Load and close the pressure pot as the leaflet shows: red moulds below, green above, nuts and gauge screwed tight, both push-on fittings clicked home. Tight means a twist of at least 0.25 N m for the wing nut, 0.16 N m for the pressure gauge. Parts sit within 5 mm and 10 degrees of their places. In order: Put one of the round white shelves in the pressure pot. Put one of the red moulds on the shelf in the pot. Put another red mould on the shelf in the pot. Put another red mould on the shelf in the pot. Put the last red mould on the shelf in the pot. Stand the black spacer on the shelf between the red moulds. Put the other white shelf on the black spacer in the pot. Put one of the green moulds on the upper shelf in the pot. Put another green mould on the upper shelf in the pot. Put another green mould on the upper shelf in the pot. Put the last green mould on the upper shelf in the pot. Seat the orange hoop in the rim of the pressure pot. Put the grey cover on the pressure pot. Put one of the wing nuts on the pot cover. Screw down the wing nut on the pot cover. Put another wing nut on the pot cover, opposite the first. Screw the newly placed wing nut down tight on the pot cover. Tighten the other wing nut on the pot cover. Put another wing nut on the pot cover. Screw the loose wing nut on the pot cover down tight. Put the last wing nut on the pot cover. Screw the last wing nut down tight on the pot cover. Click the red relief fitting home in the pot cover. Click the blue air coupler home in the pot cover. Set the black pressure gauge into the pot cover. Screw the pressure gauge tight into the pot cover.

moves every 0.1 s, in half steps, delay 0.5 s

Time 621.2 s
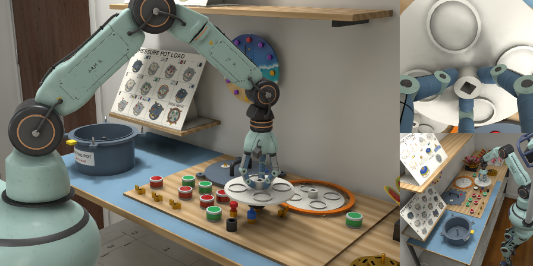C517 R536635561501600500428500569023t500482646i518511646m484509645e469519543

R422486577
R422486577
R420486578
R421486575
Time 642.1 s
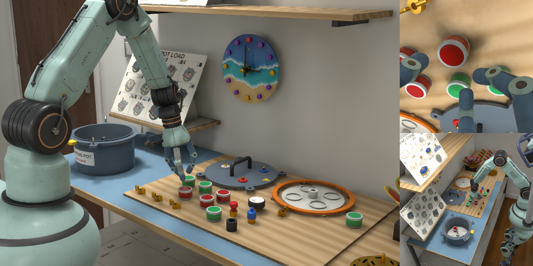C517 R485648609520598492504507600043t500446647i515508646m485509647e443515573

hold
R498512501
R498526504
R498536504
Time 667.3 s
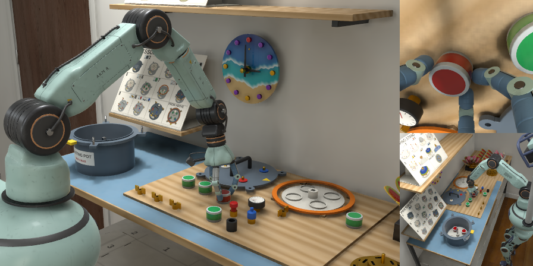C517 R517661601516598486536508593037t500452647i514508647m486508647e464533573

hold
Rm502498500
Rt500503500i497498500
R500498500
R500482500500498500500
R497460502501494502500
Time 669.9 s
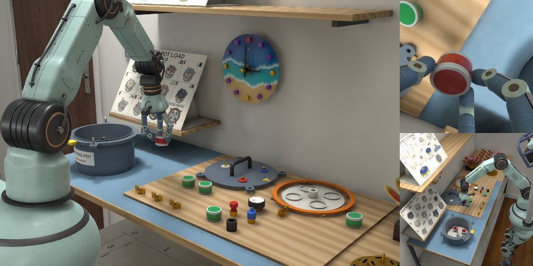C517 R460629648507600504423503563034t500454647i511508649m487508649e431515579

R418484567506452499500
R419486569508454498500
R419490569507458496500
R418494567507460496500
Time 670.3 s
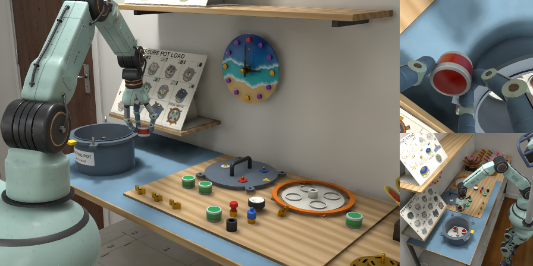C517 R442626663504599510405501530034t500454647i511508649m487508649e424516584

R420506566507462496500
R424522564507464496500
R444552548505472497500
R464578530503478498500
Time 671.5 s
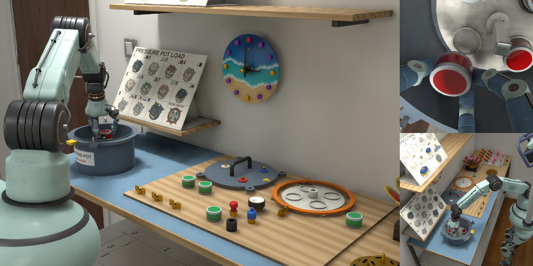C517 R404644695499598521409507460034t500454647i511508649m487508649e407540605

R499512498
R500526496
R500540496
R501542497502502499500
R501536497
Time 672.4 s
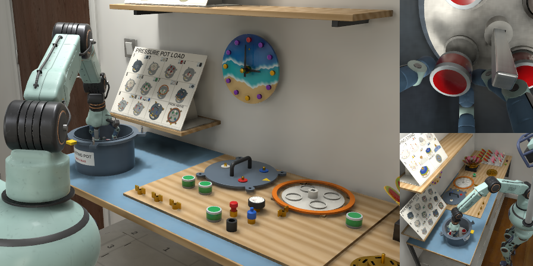C517 R404653695499598521409508460034t500454647i511508649m487508649e407545607

hold
hold
Rt500491500i502501500m498501500
hold
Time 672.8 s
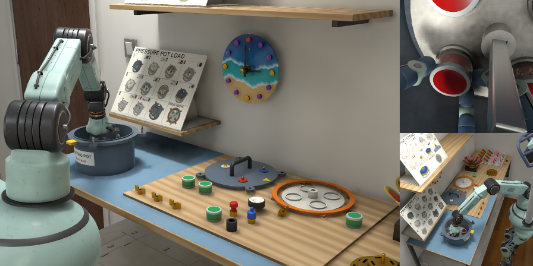C517 R404659694499598522408508461034t500454647i511508649m487508649e407548609

Rt500491500m498501500
Ri502501500m498501500
Rt500499500i503501500m498501500
Rt500502500m498501500
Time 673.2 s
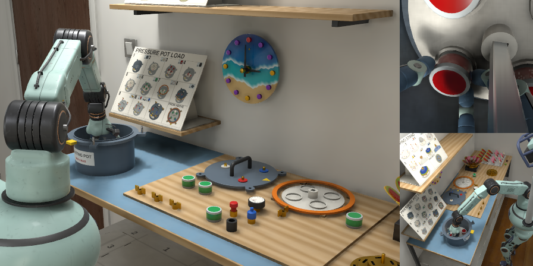C517 R404660694499598522408508461034t500454647i511508649m487508649e407549609

Ri503501500
Rm499500499
Rm500500499
Ri501500499
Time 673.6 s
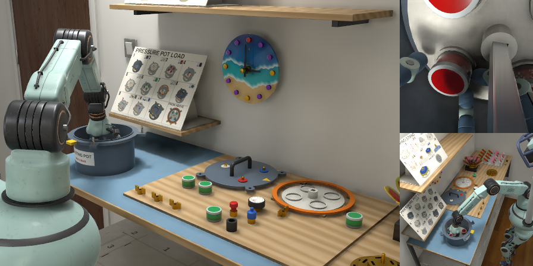C517 R404660694499598522408508461044t500444647i513509649m485509649e407549609

Rm501500499
Ri500500499
R500496500i499499499m501499499
R500480500
R500456500
R500426500
R502404499
R500396500
R500406500
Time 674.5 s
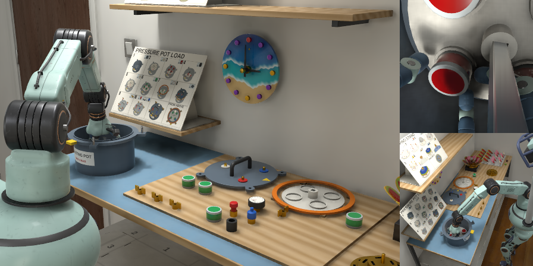C517 R404660694499598522408508461045t500446647i516509647m485509647e407549609

R500430500
R500458500
R500480500
R500494500
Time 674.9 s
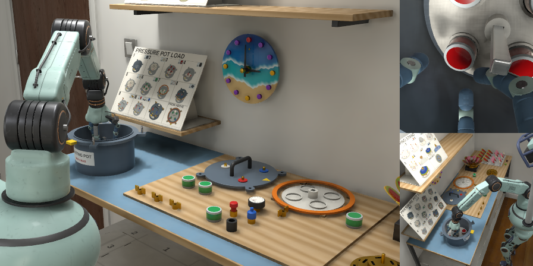C517 R404645694499597522408508461044t500446647i516509647m485508647e407540605

hold
hold
R507488489498502501500t500506500i511507500m489507500
R520476475498504501500t500512500
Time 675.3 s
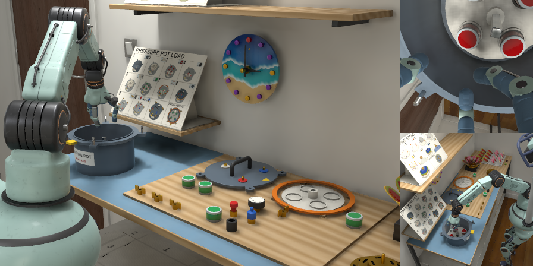C517 R404630694499597522408508461044t500446647i516509647m485508647e407533601

R540476450498506501500t500512500m490506500
R559488425497508502500t500512500
R569498415497510502500t500512500
R571506414497510502500t500501500i499499499m501499499
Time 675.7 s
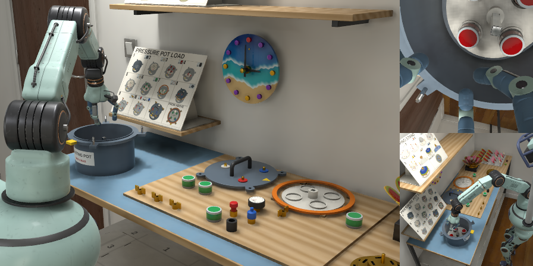C517 R404629694499598522408508461044t500446647i516509647m485508647e407532601

R570512412495512503500t500503499i494496498m506497498
R566514414494512501500t500502500i499499500m501500500
R569516415494512501500t500507499i496498499m504498499
R569516415494512501500t500509498i494497497m506496497
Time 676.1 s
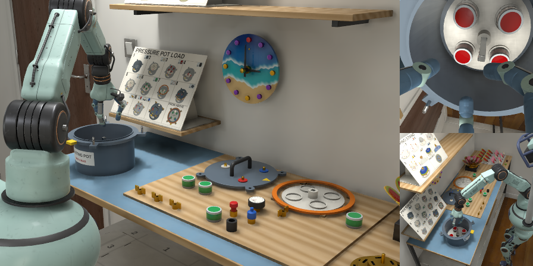C517 R414625682499598521406506466051t500460647i526515647m474515647e411523593

R569516415495514503500t500503500i504502500m497502500
R569516415495514503500t500500501m495503502
R569516415494514501500
R567516416496514500500i503502501m497502501
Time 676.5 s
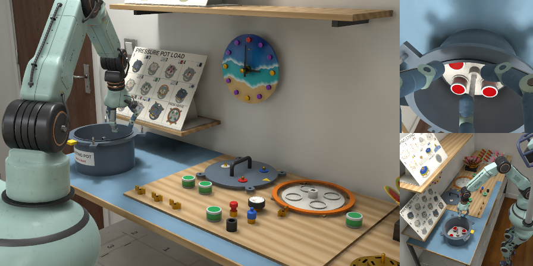C517 R429627663499598518404504474044t500465646i523513646m477514646e418514583

R567514416496514500500
R569516415494514501500
R567516416494514501500
R567516416494514501500
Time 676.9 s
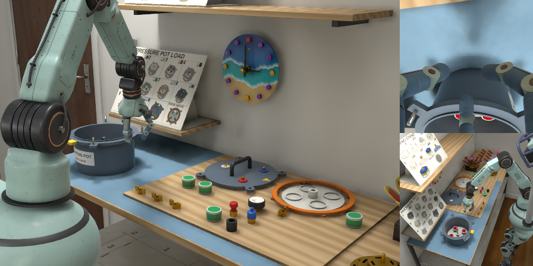C517 R444631644499599515401501484043t500470646i525514646m475514646e425509575

R569516415493514499500
R569516415493514499500
R569516415496514500500
R567516416496514500500
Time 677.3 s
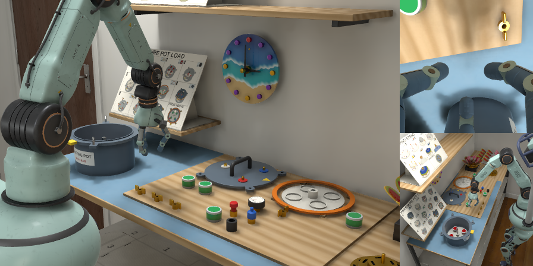C517 R459634625499599512400499494046t500469647i527516646m474516646e431506568

R568516413495514498500
R568516413493514499500
R567516416494514501500
R568516418496512500500
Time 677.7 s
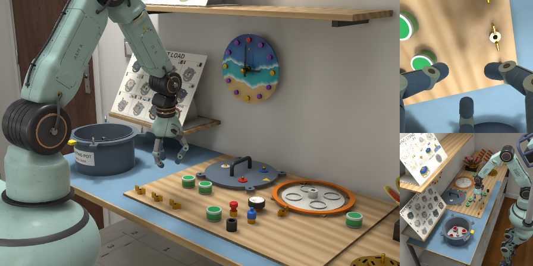C517 R474638607499600508400499505046t500469647i527516646m473516646e438506562

R569516415495512498500
R567516416495512498500
R569516415495512498500
R568518418496510498500
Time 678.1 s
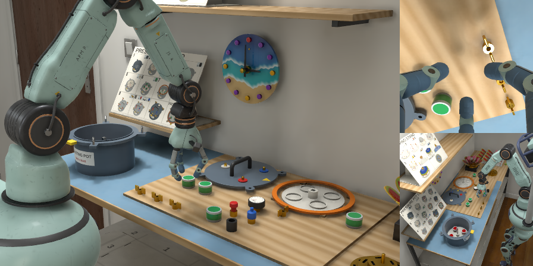C517 R489641588499600505401498516046t500469647i527516646m473516646e447507556

R564522422497510499500
R556524429497508499500
R539524451497506499500
R522520474
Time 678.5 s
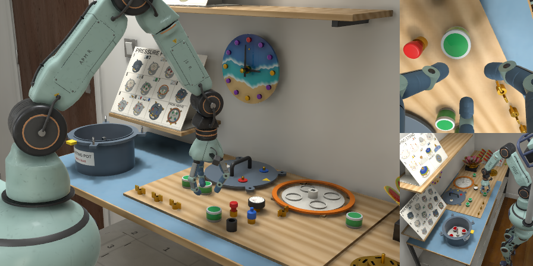C517 R504645569499600503403498525046t500469647i527516646m473516646e456510549

R510512490
R501504497497500499500
hold
hold
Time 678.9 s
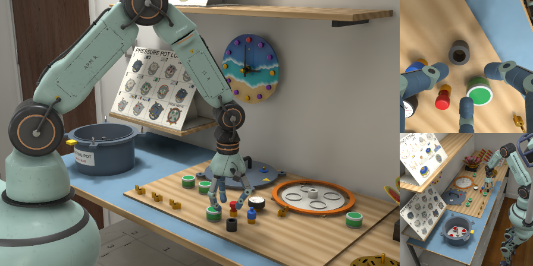C517 R517649553499600501405499531046t500469647i527516646m473516646e465516542

R502512503
R505526504501500497500
R504536502
R501536502
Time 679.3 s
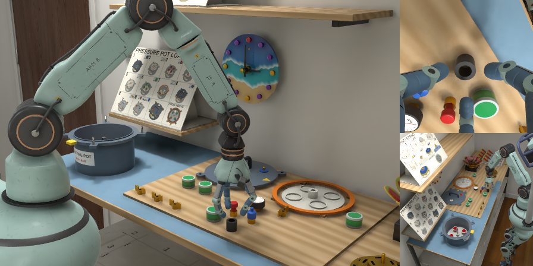C517 R518652551499600500405499532046t500469647i527516646m473516646e469518541

R501530502
R501520502
R500510500
hold
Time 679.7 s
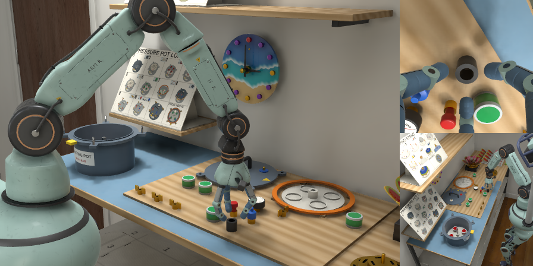C517 R519655551500600500405500532046t500469647i527516646m473516646e470520542

R500500500
hold
Rt500505500i496498500m504497500
hold
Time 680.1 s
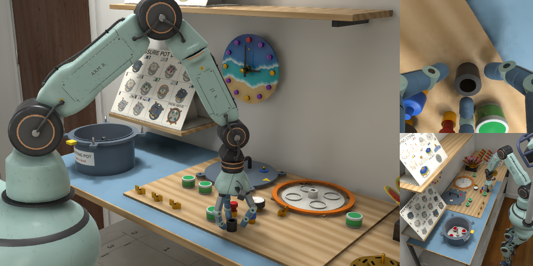C517 R519661551500600500405500532046t500469647i527516646m473516646e473524543

R500502500t500505500i496498500
Rt500505500i496497500m504498500
Rt500505500i496497500m504498500
Rt500505500i496497500m504498500
Rt500505500i496498500m504498500
Rt500505500i496498500m504498500
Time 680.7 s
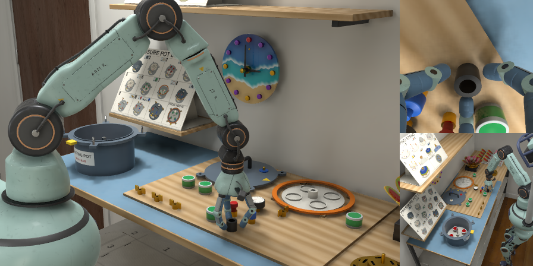C517 R519661551501600500405501532040t500473647i525514646m476514646e474524543

Rt500501500i499500500m504498500
Rt500504498i495497498m505497498
Rt500510495i487492493m512492493
R500500500t500516492i480488489m519489489
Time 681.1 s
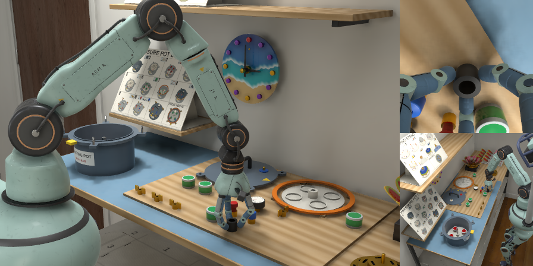C517 R519661551501600500405501532030t500478647i520512647m480512647e474524543

Rt500516492i480488488m519489488
Rm518489489
Ri481488489
hold
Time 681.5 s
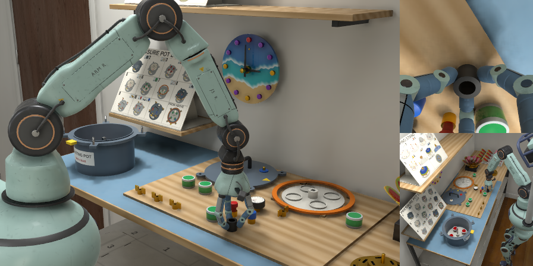C517 R519661551501600500405501532026t500481647i519511647m482511647e474524543

hold
hold
R498480501
R494460506
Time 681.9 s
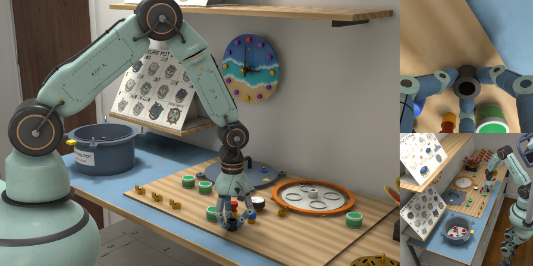C517 R519661551501600500405501532023t500481646i517510646m484510646e474524543

R474448531
R452448557
R440452573
R435464576
R434474579
R433478580t500516492i482488489m517488490
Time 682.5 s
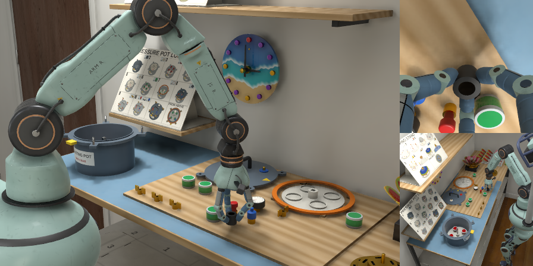C517 R518656552501600500405501532023t500481646i517510646m484510646e471521542

R431480581
R430480583
R432480582
R433480581
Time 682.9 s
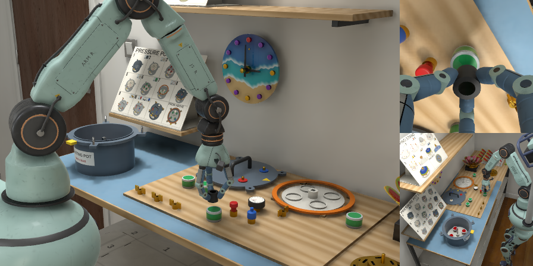C517 R505646568501600500405501532023t500481646i517510646m484510646e459513548

R432480582
R433480581500500500500
R432480582
R432482582
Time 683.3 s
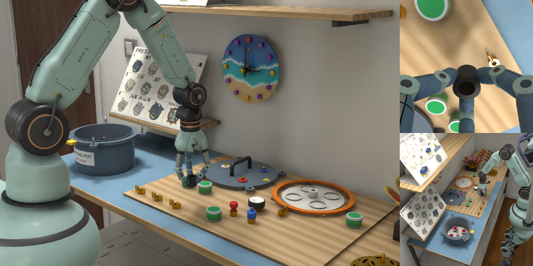C517 R490642586501600499405501532023t500481646i517510646m484510646e449509556

R432482582
R430480583
R433480580
R433480580
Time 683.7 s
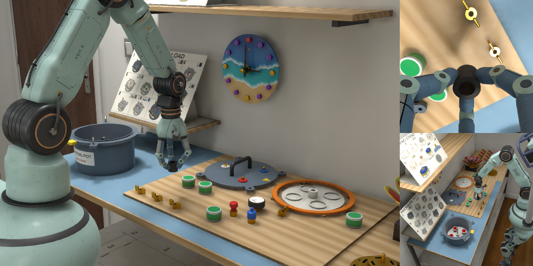C517 R475637604502600499405502532023t500481646i517510646m484510646e440507562

R432480582i483487490
R432482582
R432482582
R432480582
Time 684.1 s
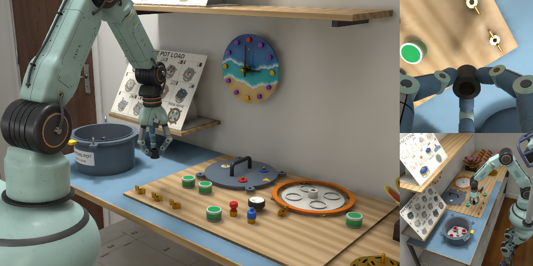C517 R460633622502600499405502532023t500481646i517510646m483510646e432507568

R432480582500500500500
R430480583
R432482582
R432486582m516487490
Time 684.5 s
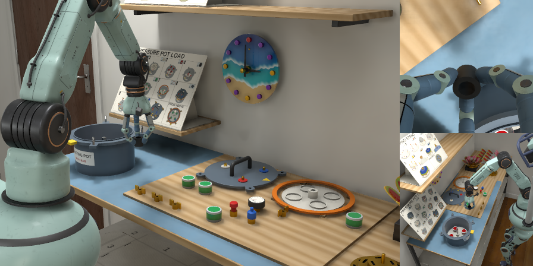C517 R445629640501600499405502532023t500481646i518510646m484510646e426510575

R432492582
R432502582
R440520573
R449534561
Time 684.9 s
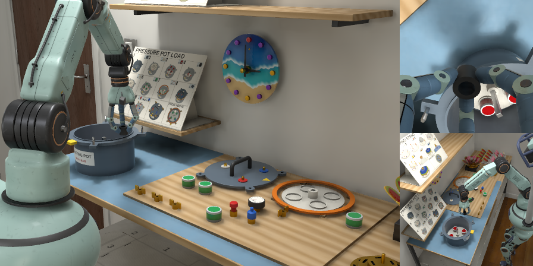C517 R430624658502600498405502532023t500481646i518510646m484510646e419515584

R470536536
R487530514
R498516504
R501506502
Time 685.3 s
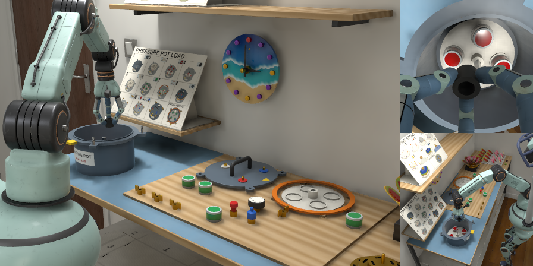C517 R415624676502600498405502532023t500481646i518510646m483509646e412525595

hold
hold
R499512498
R498522497
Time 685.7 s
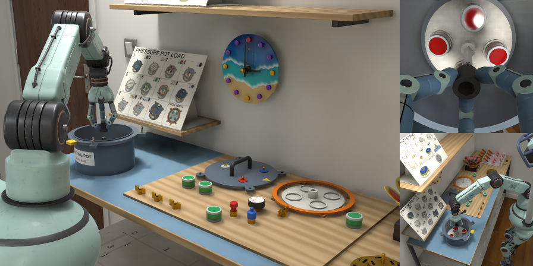C517 R409631682502600498405502532023t500481646i518510646m483509646e409535602

R498524497
R499522498
R502520499
R502518499
R500516500
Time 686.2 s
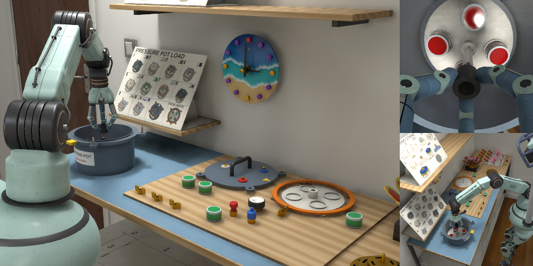C517 R409632683501600498405502532023t500481646i518510646m483509646e409536603

R498512501
R500506500
R500502500
hold
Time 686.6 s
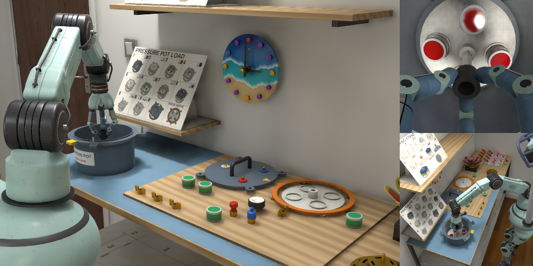C517 R409637682501600498405502532023t500481646i518510646m483509646e409538604

Ri483486490
R500502500
R500514500
R500530500
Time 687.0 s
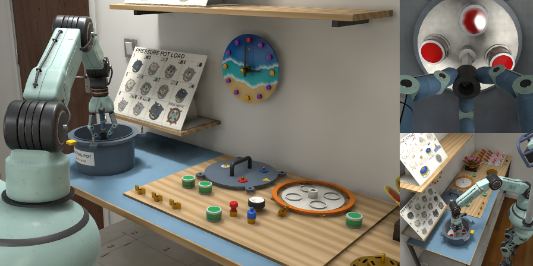C517 R409640682501600498405502532023t500481646i518510646m483509646e409539604

R500546500
R500556500
R500548500
R500534500
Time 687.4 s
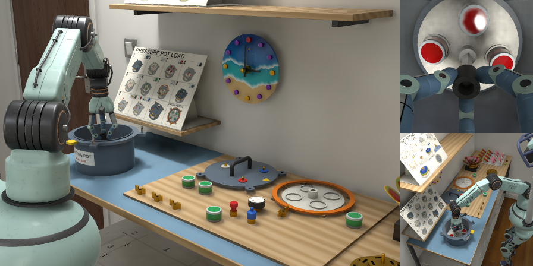C517 R409640682501600498405502532023t500481646i518509646m483509646e409539605

R500522500
R500518500
hold
R500502500
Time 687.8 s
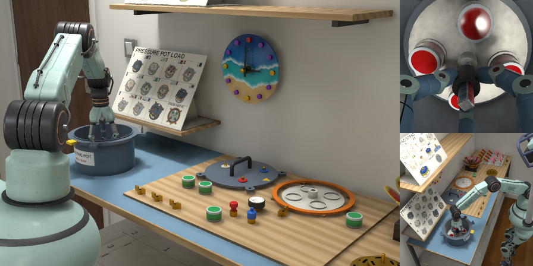C517 R409650682501600498405502532023t500481646i518509646m483509646e409544607

hold
hold
Rt500509497i491493496m508493496
Rt500501500i499500500m501500500
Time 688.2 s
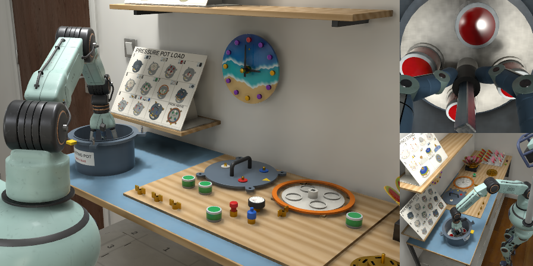C517 R409655682502600498405502532023t500481646i518509646m483509646e409547608

Rt500498500i502501500m498501500
Rt500496500i504502500m497502500
Rt500489500i509505500m491505500
Rt500489499i509505500m491505500
Rt500493499i505504500m493504500
Rt500498500m497502500
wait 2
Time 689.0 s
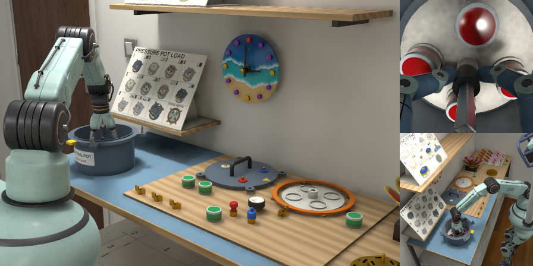C517 R409655682502600498405502532028t500478647i520511646m481511646e409547608

R500488500
R500468500
R500440500
R500414500
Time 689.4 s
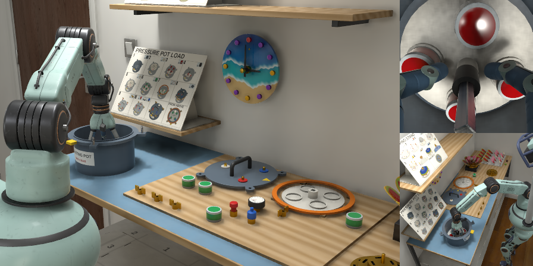C517 R409655682502600498405502532047t500469646i527516646m473516646e409547608

R510396497
R523394492499500498500
R547408485
R572430477502500499500
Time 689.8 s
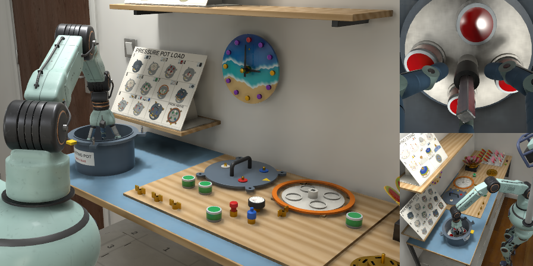C517 R409650682502600498405502532047t500469647i527516646m473516646e409545608

R590458472502500499500
R601480471
R604498469501500497500
R604508469
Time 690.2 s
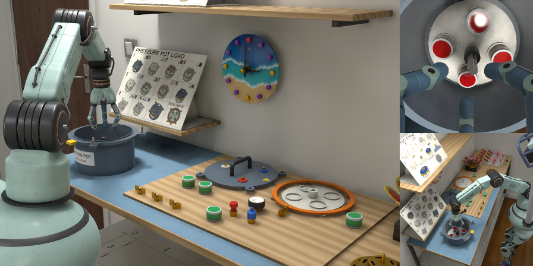C517 R413629681502600499405502532047t500469647i527516646m473516646e410534602

R604516469
R606518468501500497500
R607520469502500496500
R602518470
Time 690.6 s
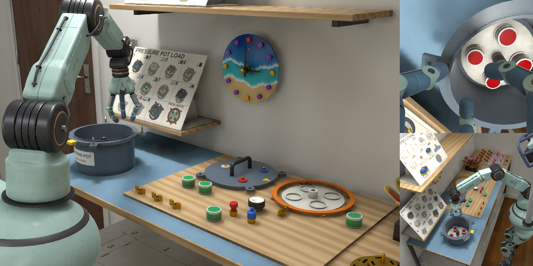C517 R433621675503600500405502532047t500469647i527516646m473516646e418527595

R604520469503500498500
R602520470
R604520469501500497500
R606520468501500497500
